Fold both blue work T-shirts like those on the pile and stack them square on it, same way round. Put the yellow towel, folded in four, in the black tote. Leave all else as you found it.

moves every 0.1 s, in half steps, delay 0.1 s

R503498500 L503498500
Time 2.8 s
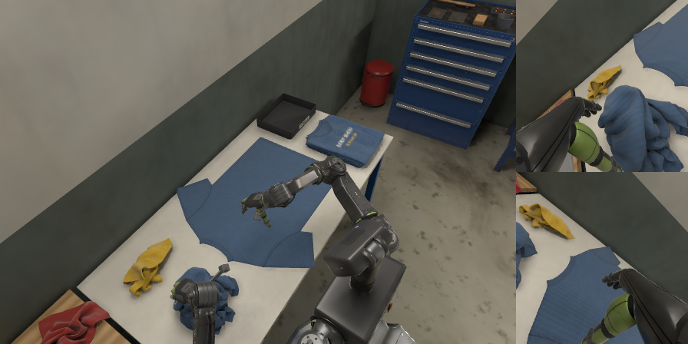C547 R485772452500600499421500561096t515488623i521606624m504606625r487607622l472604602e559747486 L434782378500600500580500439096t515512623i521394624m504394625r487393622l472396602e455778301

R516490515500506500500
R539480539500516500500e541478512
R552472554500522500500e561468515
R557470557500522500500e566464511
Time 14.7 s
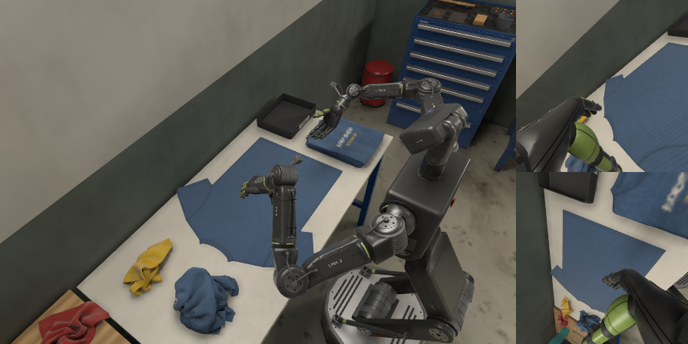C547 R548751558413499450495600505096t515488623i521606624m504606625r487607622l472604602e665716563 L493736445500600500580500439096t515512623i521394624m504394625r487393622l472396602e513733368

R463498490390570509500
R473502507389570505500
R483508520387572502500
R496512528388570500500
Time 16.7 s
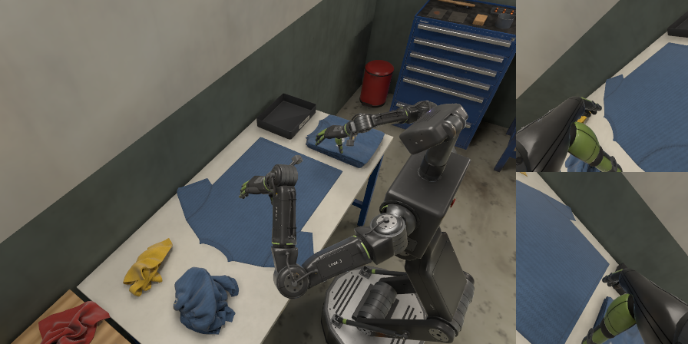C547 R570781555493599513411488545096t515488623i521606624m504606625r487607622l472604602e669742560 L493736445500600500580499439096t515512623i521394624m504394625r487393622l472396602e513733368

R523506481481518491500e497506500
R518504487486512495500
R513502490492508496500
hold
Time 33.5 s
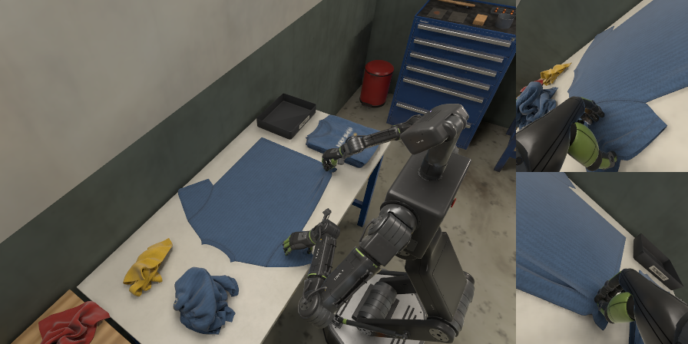C547 R572816555500600500418500558000t514550621i522554626m504553625r488549622l473551609e666757555 L527818444499600500596500471065t514494624i521414625m504414625r488413621l472411609e532769362

hold
Lt502499501
hold
Lm500500501
Lt501498501r500503500l500503500
Lt501492500i500503500m500502500r500506500l500506500
Lt501485499i500507500m500503500
Lt502480498i500509499m500505499
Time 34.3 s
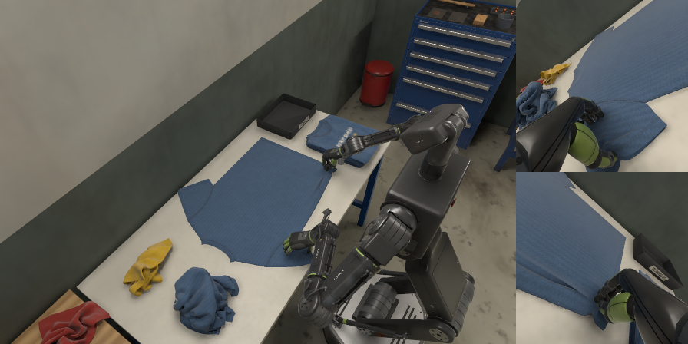C547 R572816554500600500418500558000t514550621i522554626m504553625r488549622l473551609e666757555 L527818444500600500596500471065t514493625i520414625m504414625r488416621l473415610e532769362

L499504498t501482498i500509500m500506500r500503500l500502500
Li500509500m500507500r500505500l500505500
Lt500495500m500506500r500506500l500506500
Lt500502501i500503500m500503500r500503500l500503500
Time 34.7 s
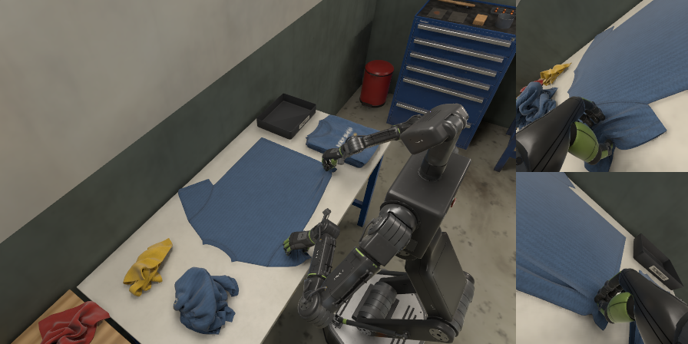C547 R572817555500600500418500558000t514550621i522554626m504553625r488549622l473551609e666757555 L527818444500600500596500471038t516473623i520422625m504420625r488421621l472419609e532769362

L503506498t500509501i501499500m500499500r500499500l500498500
Lt499513501i501496500r500496500l500496500
Lt500513501m500497501l500496500
Lt500512501i500496500
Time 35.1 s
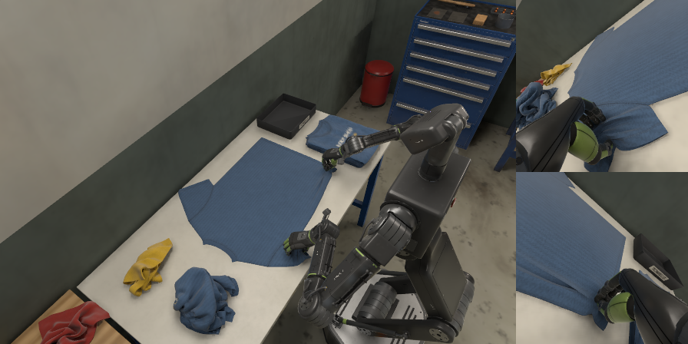C547 R572816555500600500418500558000t514550621i522554626m504553625r488549622l473551609e666756555 L527818444499600500596501471040t515477623i521423625m504422625r488422622l472420609e532769362

L500504497t500510501
Lt500509501
Lt500501500r500504500l500505500
Lt501491500i500504500m500502500r500506500l500506500
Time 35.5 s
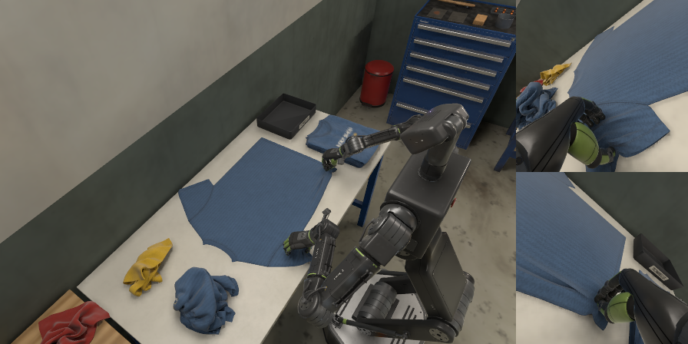C547 R572816555500600500418500558000t514550621i522554626m504553625r488549622l473551609e666757555 L527818444500600500596500471052t515487624i521420625m504421625r488420621l472418609e532769362

Lt501483498i500507499m500504499
L500506497t501479497i500510499m500505499
Lt501483497i500509499m500505499r500502500l500502500
L500504497t501489498i500507500m500505500r500504500l500504500
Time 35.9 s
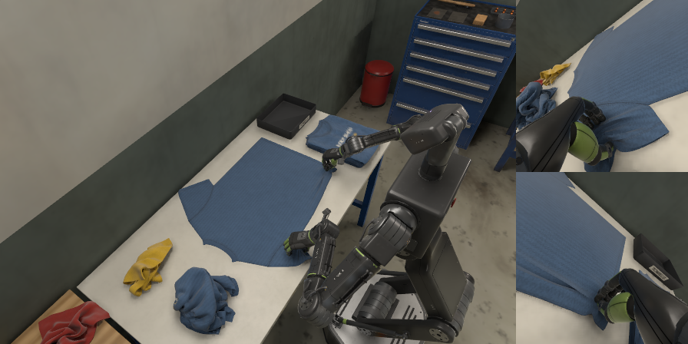C547 R572816555500600500418500558000t514550621i522554626m504553625r488549622l473551609e666757555 L527818444500600500596500471035t515475623i521425625m504424624r488426622l472424609e532769362

Li500506499m500505500r500505500l500505500
L502504496t500499500r500505500l500505500
L500506497t500502501i500503500m500503500r500504500l500505500
Lt499504502i500501501r500503500
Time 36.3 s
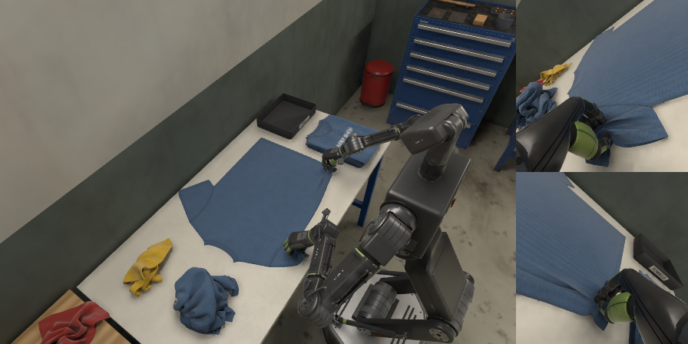C547 R572817555500600500418500558000t514550621i522554626m504553625r488549622l473551609e666757555 L526818444499600500596501471020t516465621i521431624m504429624r488431622l472429609e532769362

Lt499505502i500500501m500501501r500503500
Lt499505502l501502500
Lr500502500
Lt500505501r499500500l501500500
Lt500507501i500498501m500499501r500496500l500496500
Lt499509501i500497501r500494500l500494500
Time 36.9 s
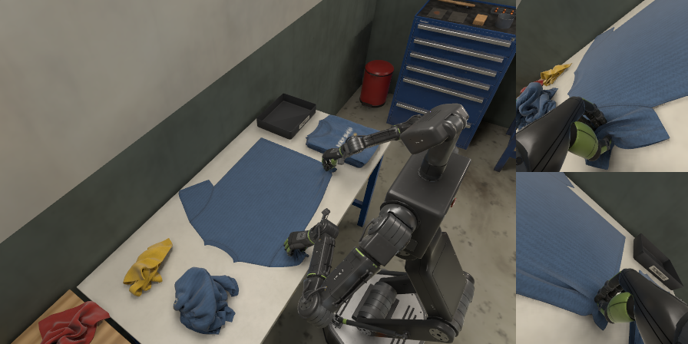C547 R572816555500600500418500558000t514550621i522554626m504553625r488549622l473551609e666756555 L526818444499600500596501471021t516468623i521433625m504431625r488435622l473433609e532769362

L502504496
Lt500508501i500497500m500498500
Lt500502501i500499500m500499500r500504500l500504500
L500506497t501494500i500503500m500502500r500507500l500507500
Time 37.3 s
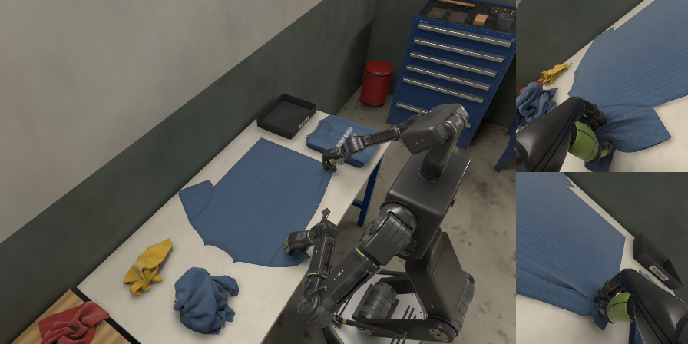C547 R572816555500600500418500558000t514550621i522554626m504553625r488549622l473551609e666757555 L526818444499600500596501471029t515475624i521431625m504430625r488429622l473427609e532768362

Lt501487497i500507499m500504499l500506500
Lt502483496i500509498m500505499
L500504497t501486496i500508498m500504499r500502500l500502500
Lt501492498i500506499m500503500
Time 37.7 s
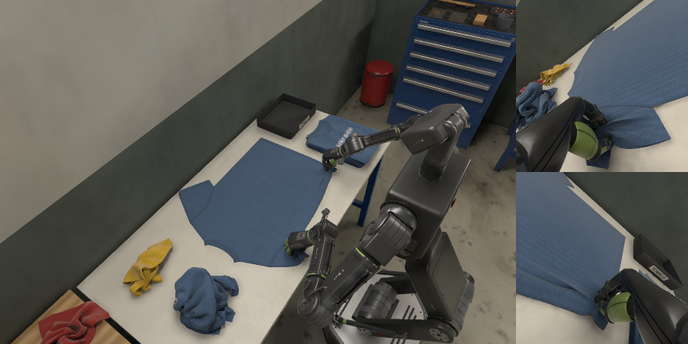C547 R572816555500600500418500558000t514550621i522554626m504553625r488549622l473551609e666757555 L526818444499600500596500471015t516465622i521435624m504433624r488436622l473434609e532768362

L503504498t500496499i499505499m500503500r500502500l500502500
Lt500498500i499504500r500502500l500502500
L503504498t500502501i500502500r500503500l500503500
L503506498t499504502i500501501m500500501
Li500501500r500502500l500502500
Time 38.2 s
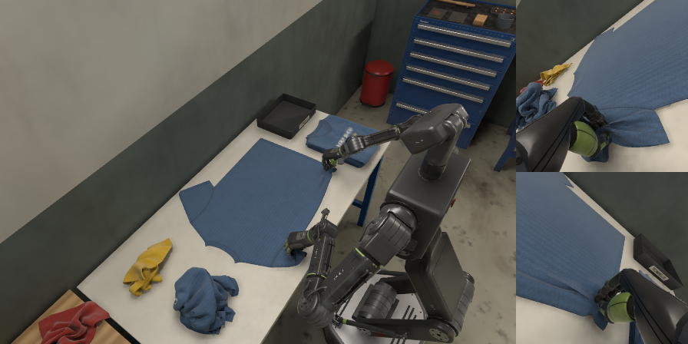C547 R572816555500600500418500558000t514550621i522554626m504553625r488549622l473551609e666756555 L526818444499600500596501471007t516460621i521439624m504437624r488439622l472437609e532768362

L503506498m500500501r500502500l500502500
Lt500499500i500501500m500501500
L502504496t500494498i500504499m500502500
L500504497t501490497i500506499m500503500r500501500l500501500
Li500506498m500503499
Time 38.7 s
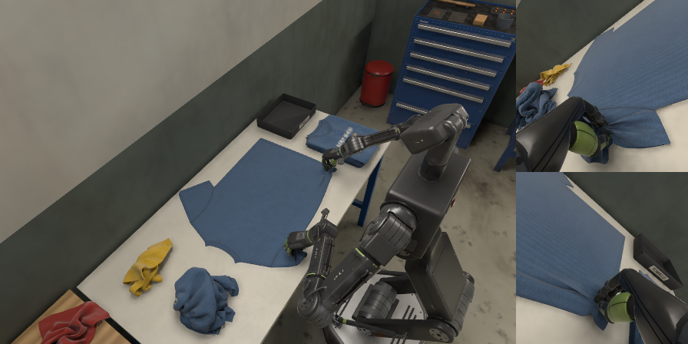C547 R572817555500600500418500558000t514550621i522554626m504553625r488549622l473551609e666757555 L525818444499600500596501471006t516460622i521440624m504439624r488441622l472440609e532768362

Li500506498m500503499r500501500l500501500
L502506499t501491497i500506498m500503499r500502500l500502500
hold
L500504497
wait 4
Li499507498
hold
L502506499
Li500507498
L500506497t501490496
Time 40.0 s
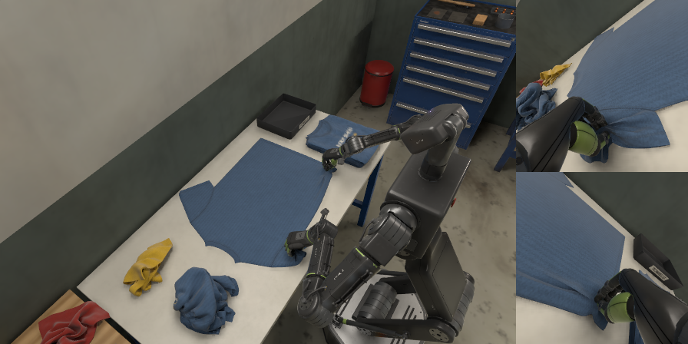C547 R572816555500600500418500558000t514550621i522554626m504553625r488549622l473551609e666757555 L525818445499600500596501471003t516459622i520442624m504441624r488444622l472442609e532768362

hold
hold
R500490500500492500500
R500482500500482500500t502502499i499494497m500499499r499502500l500502500
R500478500500480500500t501493502i499499499m500503500r499506500l500505500
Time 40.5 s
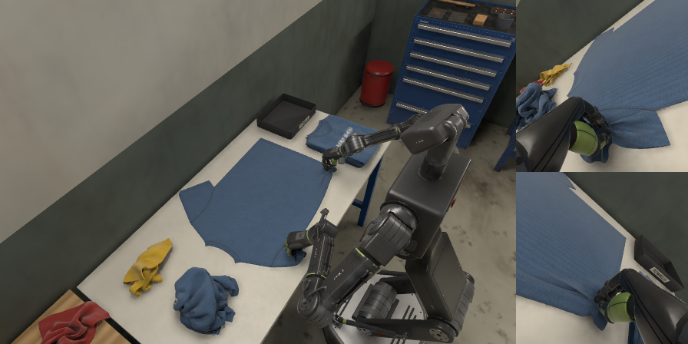C547 R572815555500600500416500554000t514550621i522554626m504553625r488549622l473551609e667756556 L525818445499600500596501471003t516459622i521442624m504441624r488444622l472442609e532768362

R500478497500480500500t501485504i500505500m500507501r500508500l500508500
R500478497500478500500r500508500l500506500
R500480500500478500500t501487502i500506500m500506500r500509500l501507500 Lr500501500
R500488497500476500500t500493501i499505500m500504500l500507500
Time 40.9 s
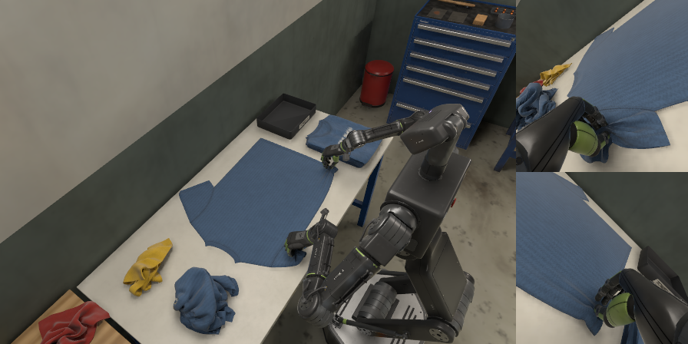C547 R572811554500600500408500540007t515537624i522558625m504559625r487557622l473558609e669752557 L525818445499600500596501471003t516459622i521442624m504441624r488444622l472442609e532768362

R501494494500472500500t500494500i499505500m500504500r500506500l500507500
R500496493500470500500t500495500i500504500m500504500r500504500l499506500
R500498493500468500500t500495500i500505500m500505500r500505500l500506500
R500498493500468500500t500496500i500504500m500505500r500505500l500505500
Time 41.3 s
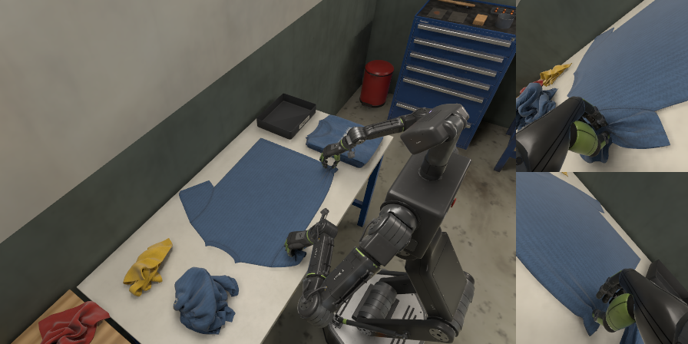C547 R572810553500600500402500520019t515530624i521564625m504564625r487564622l473566609e670749558 L525818445499600500596501471003t516459622i521442624m504441624r488445622l472442609e532768362

R501498492500470500500t500495500i500505500m500505500r500505500l500505500
R501498492500470500500t500495500i500504500m500504500r500504500l500504500
R500496493500468500500t500495500i500505500m500505500r500504500l500505500
R500498493500468500500t500495500i500504500m500504500r500504500l500505500
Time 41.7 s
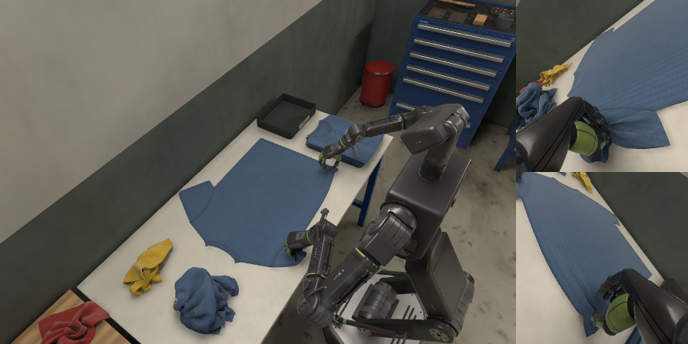C547 R572810552500600500400500497030t515524624i521569625m504570625r487570622l473572609e670747559 L525818445499600500596501471003t516460622i521442624m504441624r488445622l472442609e532768362

R500498493498470501500t500495500i500505500m500505500r500505500l500505500
R500496493500470500500t500495500i500504500m500504500r500505500l500504500
R501496492500468500500t500495500i500505500m500505500r500505500l500505500
R501498492500468500500t500496500i500504500m500504500r500504500l500504500
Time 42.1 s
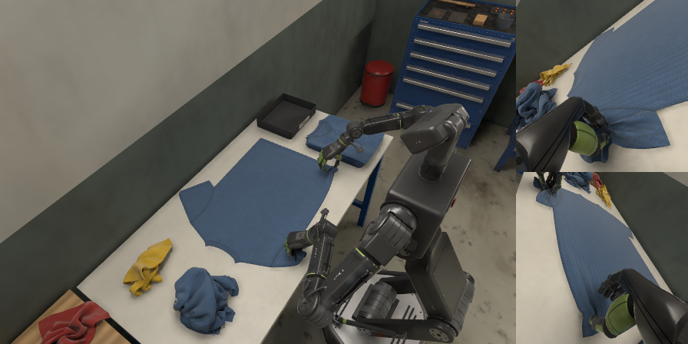C547 R572809551500600500403500474042t515518624i521575625m504575625r487576622l472578609e668746559 L525818445499600500596501471003t516460622i521442624m504441624r488445622l472442609e532768362

R500498493500470500500t500495500i500505500m500505500r500505500l500505500
R498496491500470500500t500495500i500504500m500504500r500504500l500504500
R500496493500470500500t501495500i500505500m500505500r500505500l500504500
R501498492500468500500t501495500i500504500m500504500r500504500l500504500
